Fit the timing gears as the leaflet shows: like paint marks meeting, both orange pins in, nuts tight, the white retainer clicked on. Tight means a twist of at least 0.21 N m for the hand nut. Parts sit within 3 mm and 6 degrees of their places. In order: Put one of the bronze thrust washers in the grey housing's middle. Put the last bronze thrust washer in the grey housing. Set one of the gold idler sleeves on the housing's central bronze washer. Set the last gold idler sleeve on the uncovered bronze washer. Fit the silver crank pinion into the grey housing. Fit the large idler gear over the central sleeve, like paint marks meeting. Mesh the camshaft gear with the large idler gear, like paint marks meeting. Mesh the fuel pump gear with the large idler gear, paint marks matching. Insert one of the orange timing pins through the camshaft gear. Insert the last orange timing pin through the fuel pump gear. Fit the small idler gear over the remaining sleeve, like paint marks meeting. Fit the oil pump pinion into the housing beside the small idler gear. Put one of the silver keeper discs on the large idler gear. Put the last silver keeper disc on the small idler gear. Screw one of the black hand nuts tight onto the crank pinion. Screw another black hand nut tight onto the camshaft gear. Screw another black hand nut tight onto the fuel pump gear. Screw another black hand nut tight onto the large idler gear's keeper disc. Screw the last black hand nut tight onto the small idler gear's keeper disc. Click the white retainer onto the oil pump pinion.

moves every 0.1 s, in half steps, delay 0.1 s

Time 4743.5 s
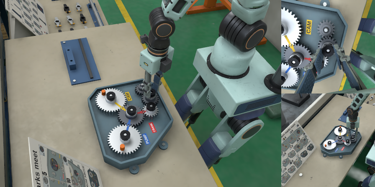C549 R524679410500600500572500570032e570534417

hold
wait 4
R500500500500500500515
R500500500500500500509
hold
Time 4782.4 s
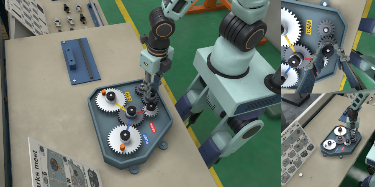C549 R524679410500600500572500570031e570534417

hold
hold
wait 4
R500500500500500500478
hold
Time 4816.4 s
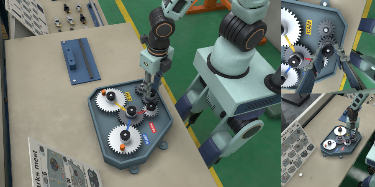C549 R524679410500600500572500570032e570534417

hold
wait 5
R500500500500500500514
R500500500500500500509
hold
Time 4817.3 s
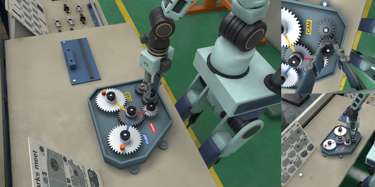C549 R524679410500600500572500570032e570534417

hold
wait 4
R500500500500500500478
hold
hold
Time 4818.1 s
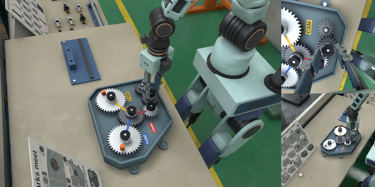C549 R524679410500600500572500570040e570534417

hold
hold
hold
hold
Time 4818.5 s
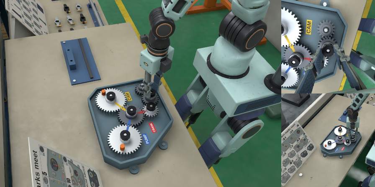C549 R524679410500600500572500570031e570534417

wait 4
R500500500500500500515
R500500500500500500509
hold
hold
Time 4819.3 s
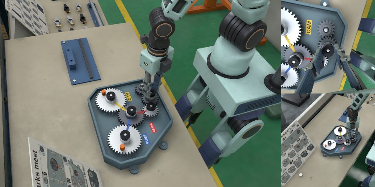C549 R524679410500600500572500570037e570534417

hold
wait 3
R500500500500500500478
hold
hold
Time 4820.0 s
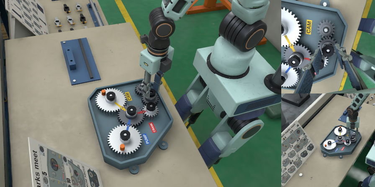C549 R524679410500600500572500570035e570534417

hold
hold
hold
hold
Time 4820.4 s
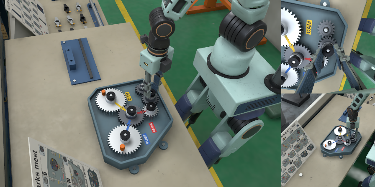C549 R524679410500600500572500570031e570534417

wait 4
R500500500500500500515
R500500500500500500509
hold
hold
hold
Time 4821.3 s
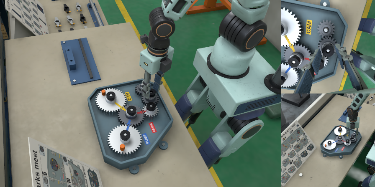C549 R524679410500600500572500570041e570534417

hold
hold
hold
R500500500500500500478
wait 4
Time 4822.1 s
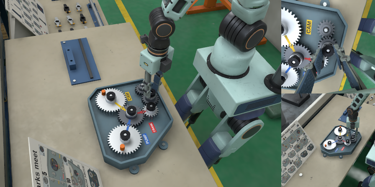C549 R524679410500600500572500570032e570534417

hold
hold
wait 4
R500500500500500500515
R500500500500500500509
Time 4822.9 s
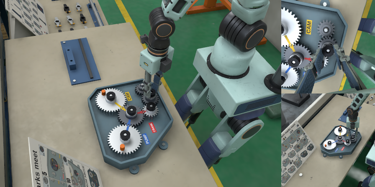C549 R524679410500600500572500570031e570534417

hold
hold
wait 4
R500500500500500500478
hold
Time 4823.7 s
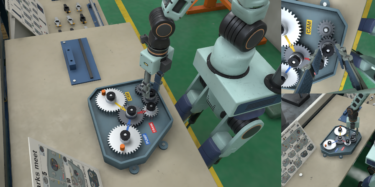C549 R524679410500600500572500570041e570534417

hold
hold
hold
hold
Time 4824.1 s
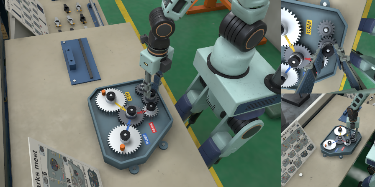C549 R524679410500600500572500570032e570534417

hold
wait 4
R500500500500500500514
R500500500500500500509
hold
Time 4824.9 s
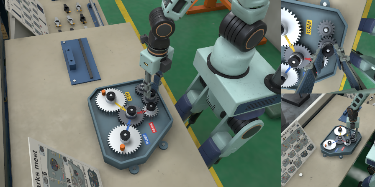C549 R524679410500600500572500570034e570534417

hold
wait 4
R500500500500500500478
hold
hold
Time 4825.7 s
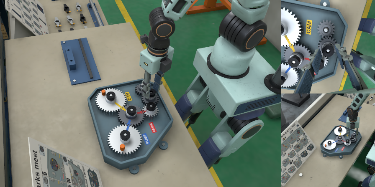C549 R524679410500600500572500570039e570534417

hold
hold
hold
hold
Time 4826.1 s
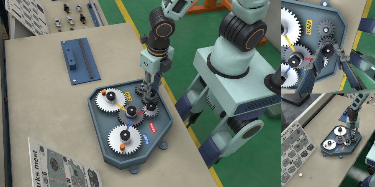C549 R524679410500600500572500570031e570534417

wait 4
R500500500500500500515
R500500500500500500509
hold
hold
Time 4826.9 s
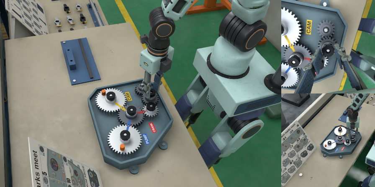C549 R524679410500600500572500570041e570534417

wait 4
R500500500500500500478
hold
hold
hold
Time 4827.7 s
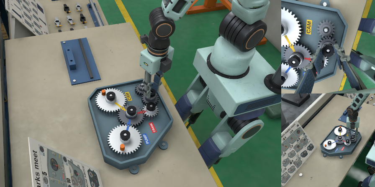C549 R524679410500600500572500570032e570534417

hold
hold
hold
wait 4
R500500500500500500514
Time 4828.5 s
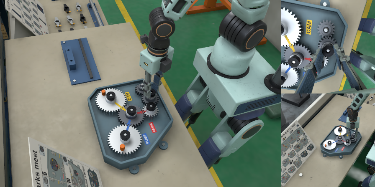C549 R524679410500600500572500570031e570534417

R500500500500500500509
hold
hold
hold
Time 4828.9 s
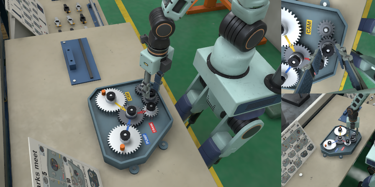C549 R524679410500600500572500570041e570534417

hold
hold
hold
R500500500500500500478
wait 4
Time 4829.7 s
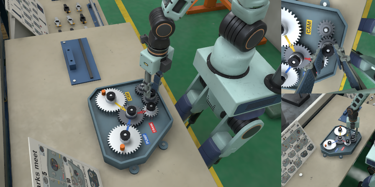C549 R524679410500600500572500570032e570534417

hold
hold
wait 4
R500500500500500500515
R500500500500500500509
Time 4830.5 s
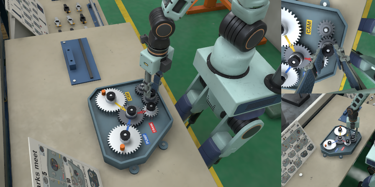C549 R524679410500600500572500570031e570534417

hold
hold
hold
hold
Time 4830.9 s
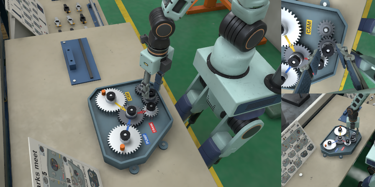C549 R524679410500600500572500570046e570534417

hold
hold
hold
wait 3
R500500500500500500478
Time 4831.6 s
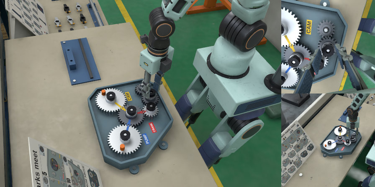C549 R524679410500600500572500570040e570534417

hold
hold
hold
hold
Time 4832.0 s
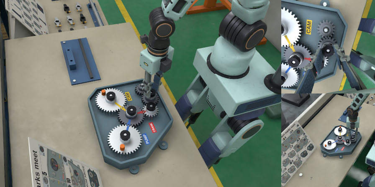C549 R524679410500600500572500570032e570534417

hold
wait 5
R500500500500500500515
R500500500500500500509
hold
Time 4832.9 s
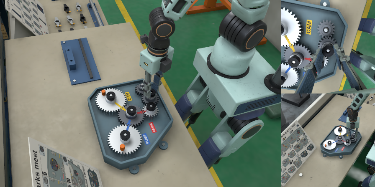C549 R524679410500600500572500570032e570534417

hold
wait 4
R500500500500500500478
hold
hold
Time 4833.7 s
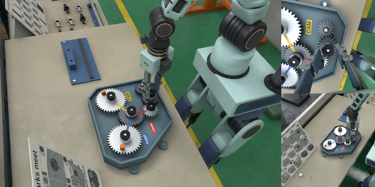C549 R524679410500600500572500570040e570534417

hold
hold
hold
hold
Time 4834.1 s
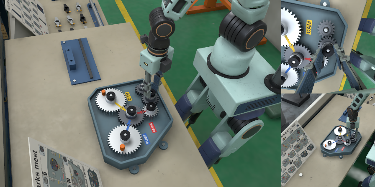C549 R524679410500600500572500570031e570534417

hold
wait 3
R500500500500500500515
R500500500500500500509
hold
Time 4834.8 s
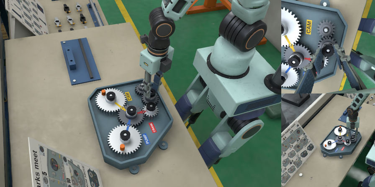C549 R524679410500600500572500570037e570534417

hold
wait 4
R500500500500500500478
hold
hold
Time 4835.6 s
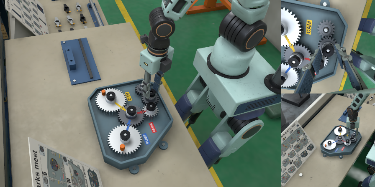C549 R524679410500600500572500570035e570534417

hold
hold
hold
hold
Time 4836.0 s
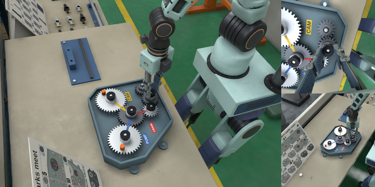C549 R524679410500600500572500570031e570534417

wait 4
R500500500500500500515
R500500500500500500509
hold
hold
hold
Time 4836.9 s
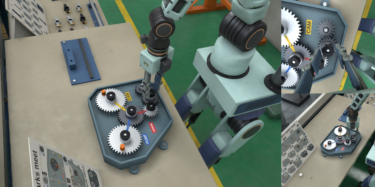C549 R524679410500600500572500570041e570534417

hold
hold
hold
R500500500500500500478
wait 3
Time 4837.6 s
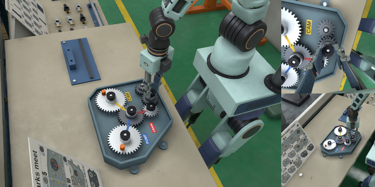C549 R524679410500600500572500570032e570534417

hold
hold
hold
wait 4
R500500500500500500515
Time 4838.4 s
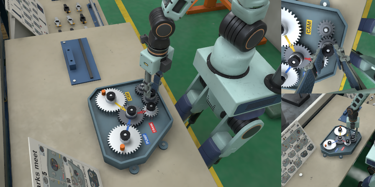C549 R524679410500600500572500570031e570534417

R500500500500500500509
hold
hold
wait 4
R500500500500500500478
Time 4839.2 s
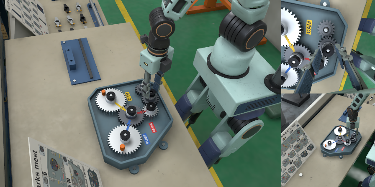C549 R524679410500600500572500570041e570534417

hold
hold
hold
hold
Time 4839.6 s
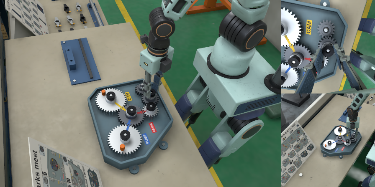C549 R524679410500600500572500570032e570534417

hold
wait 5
R500500500500500500515
R500500500500500500509
hold
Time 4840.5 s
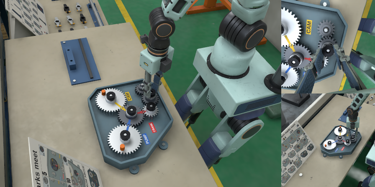C549 R524679410500600500572500570032e570534417

hold
hold
hold
hold
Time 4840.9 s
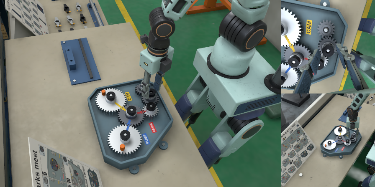C549 R524679410500600500572500570046e570534417

hold
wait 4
R500500500500500500478
hold
hold
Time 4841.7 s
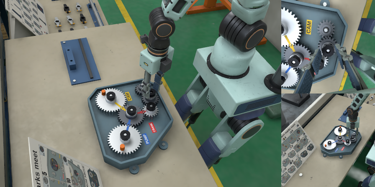C549 R524679410500600500572500570038e570534417

hold
hold
hold
hold
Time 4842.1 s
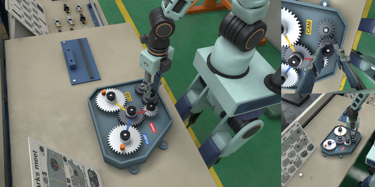C549 R524679410500600500572500570031e570534417

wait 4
R500500500500500500514
R500500500500500500509
hold
hold
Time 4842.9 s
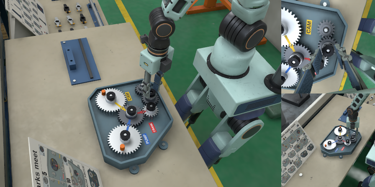C549 R524679410500600500572500570041e570534417

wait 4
R500500500500500500478
hold
hold
hold
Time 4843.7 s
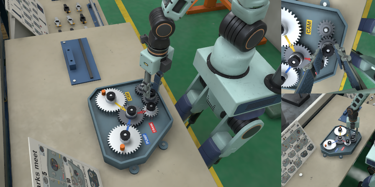C549 R524679410500600500572500570033e570534417

hold
hold
hold
hold
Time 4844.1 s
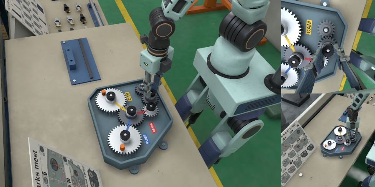C549 R524679410500600500572500570031e570534417

hold
hold
hold
R500500500500500500515
R500500500500500500509
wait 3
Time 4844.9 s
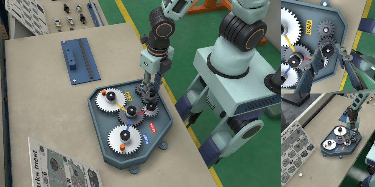C549 R524679410500600500572500570041e570534417

hold
hold
hold
R500500500500500500478
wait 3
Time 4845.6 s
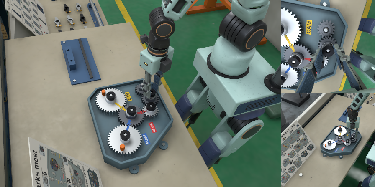C549 R524679410500600500572500570032e570534417

hold
hold
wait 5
R500500500500500500514
R500500500500500500509
